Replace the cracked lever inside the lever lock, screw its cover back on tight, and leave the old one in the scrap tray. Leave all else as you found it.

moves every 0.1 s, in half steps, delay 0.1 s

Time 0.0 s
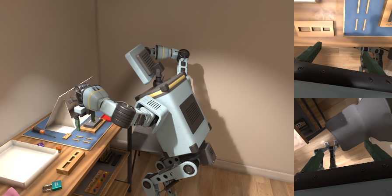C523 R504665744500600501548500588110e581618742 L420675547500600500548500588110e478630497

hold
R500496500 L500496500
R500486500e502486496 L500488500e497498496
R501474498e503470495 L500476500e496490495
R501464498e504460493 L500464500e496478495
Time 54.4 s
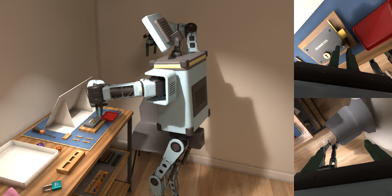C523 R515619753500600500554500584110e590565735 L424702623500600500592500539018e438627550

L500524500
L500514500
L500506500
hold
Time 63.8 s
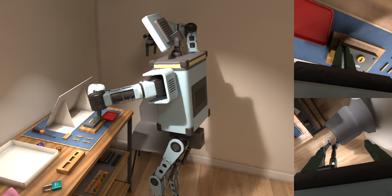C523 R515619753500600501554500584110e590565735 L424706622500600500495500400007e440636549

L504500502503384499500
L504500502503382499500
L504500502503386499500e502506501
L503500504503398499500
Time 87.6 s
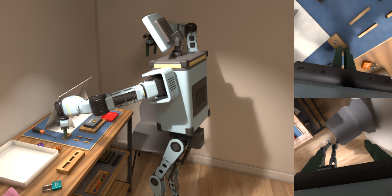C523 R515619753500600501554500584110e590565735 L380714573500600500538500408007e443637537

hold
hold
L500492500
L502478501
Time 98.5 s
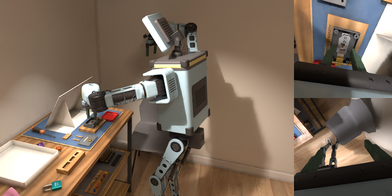C523 R515619753500600501554500584110e590565735 L414701610500600501404500528041e442634540

L498524499
L500520500
L500516500
L500510500
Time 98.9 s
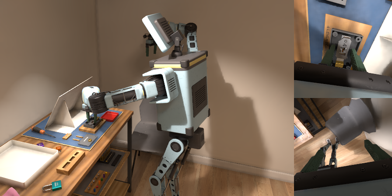C523 R515619753500600501554500584110e590565735 L414707610500600500404500528041e442636541

hold
hold
L500500500500500500460
hold
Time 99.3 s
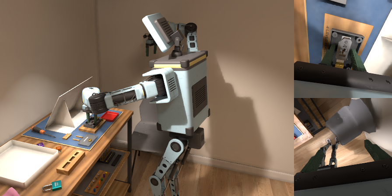C523 R515619753500600501554500584110e590565735 L414708610500600500404500528041e442636541

hold
hold
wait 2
L500488500
L500476500
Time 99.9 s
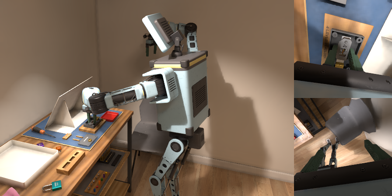C523 R515619753500600501554500584110e590565735 L414708610500600500404500528031e442636541

L499470497
L497474492
L487484473
L477494452
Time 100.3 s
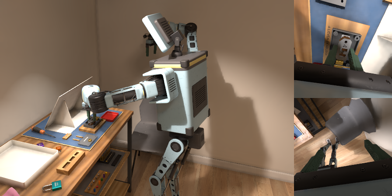C523 R515619753500600501554500584110e590565735 L413703609500600500404500528031e442634540

L468500432
L460502419
L462506425
L467510436
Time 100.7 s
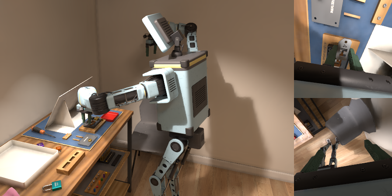C523 R515619753500600500554500584110e590565735 L407702595500600500404500528031e445633531

L474518446
L477522452
L478524455
L478526455
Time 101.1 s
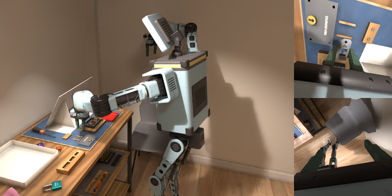C523 R515619753500600500554500584110e590565735 L401705582500600500404500528031e448632525

L482524461
L485518472
L492510485
hold
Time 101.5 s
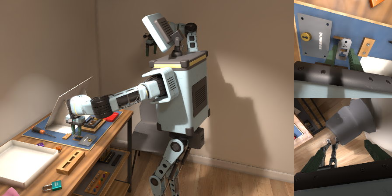C523 R515619752500600501554500584110e590565735 L397710574499600500404499528031e450633523

hold
hold
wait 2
L499504502501498498500
L499508502
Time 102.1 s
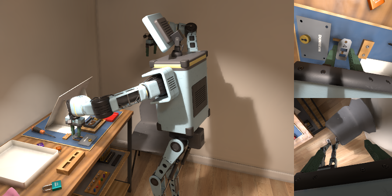C523 R515619753500600501554500584110e590565735 L396711573499600500404499528031e450633523

L500512500
L500512500
L500510500
L500510500
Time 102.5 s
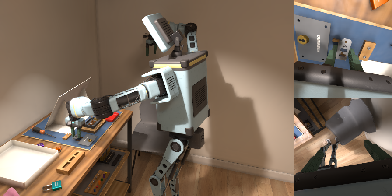C523 R515619753500600501554500584110e590565735 L396713573500600500404500527031e449634524

L500510500
L502510501
hold
L500500500
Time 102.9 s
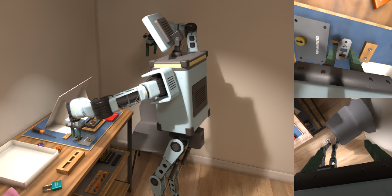C523 R515619753500600501554500584110e590565735 L396715573500600500404500527031e449635524

hold
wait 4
L500500500500500500512
hold
hold
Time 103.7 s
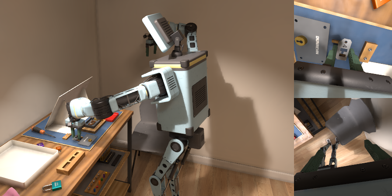C523 R515619753500600501554500584110e590565735 L396715573500600500404500527036e449635524

hold
L502496501
L500484500
L501474503
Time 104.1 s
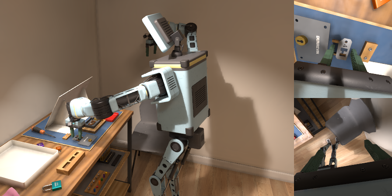C523 R515619753500600501554500584110e590565735 L397714573500600500404500527043e449635524

L504468509
L509464518
L518456536
L526454554
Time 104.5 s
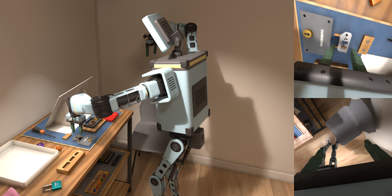C523 R515619753500600501554500584110e590565735 L398707576500600500404500527043e449633523

L534464569
L539480578
L539492583
L537498582
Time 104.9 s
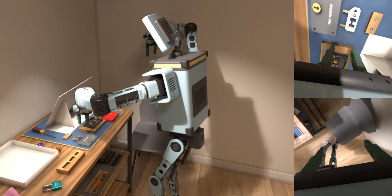C523 R515619753500600501554500584110e590565735 L405700592500600500404500527043e447632528

L533500571500502500500
L528500555
L521502542
L515502532e493498523
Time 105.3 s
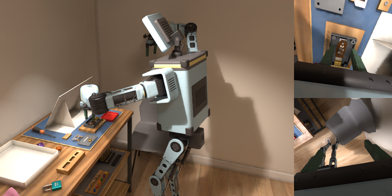C523 R515619753500600501554500584110e590565735 L412700607500600500404500528043e443635537

L508502515
hold
L500502500
hold
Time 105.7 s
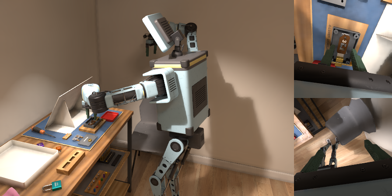C523 R515619753500600500554500584110e590565735 L414700610500600500404500528043e442635540

L500502500
L500518500
L500530500500502500500
L501530498
L500524500
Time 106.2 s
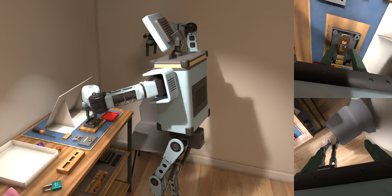C523 R515619753500600501554500584110e590565735 L413704610500600500404500528043e442636541

L500520500
L500516500
hold
L500502500
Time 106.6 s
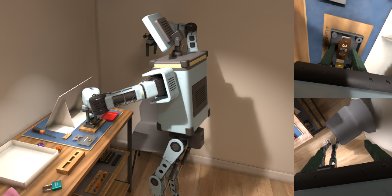C523 R515619753500600501554500584110e590565735 L414709610500600500404500529043e442638541

L500500500502500501460
L500500500500500500460
L500500500500500500460
L499500502500500500470
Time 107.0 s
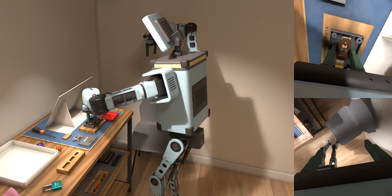C523 R515619753500600501554500584110e590565735 L413709610500600500404500529030e443638541

L500500500
hold
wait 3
L500488500
L500474500
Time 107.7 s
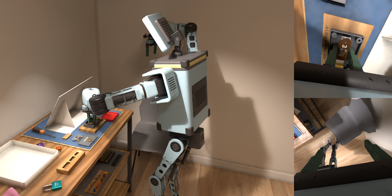C523 R515619753500600500554500584110e590565735 L414709610500600500404500529029e443638541

L501470503
L505476507
L519484525
L533490546
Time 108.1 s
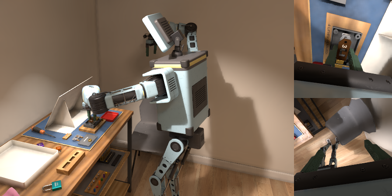C523 R515619752500600501554500584110e590565735 L414703611500600500404500529029e442636541

L545494566
L552496578
L556502580
L552508574
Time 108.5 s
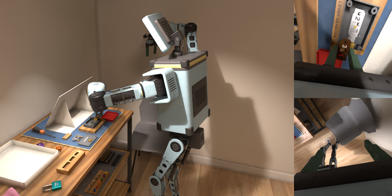C523 R515619753500600501554500584110e590565735 L424702627500600500404500529029e440638551

L542512562e495508554
L535516550502500501500
L531520545
L528524541
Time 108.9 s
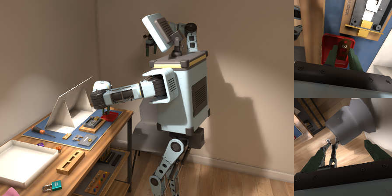C523 R515619753500600500554500584110e590565735 L434705640500600500404500529029e439641563

L525524535
L519518528
L510510516
hold
